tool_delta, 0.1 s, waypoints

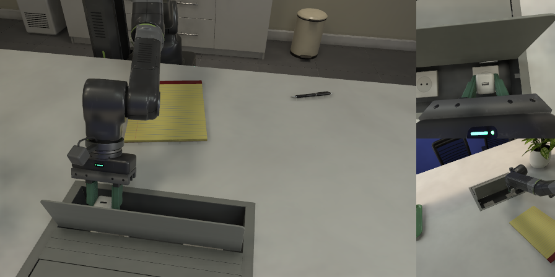R -192 533 409, -6 91 -42, -99 0 14, 36. Camera 1290, 2 64 77, 100 -3 0

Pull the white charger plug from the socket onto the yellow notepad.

R507499452500500500465
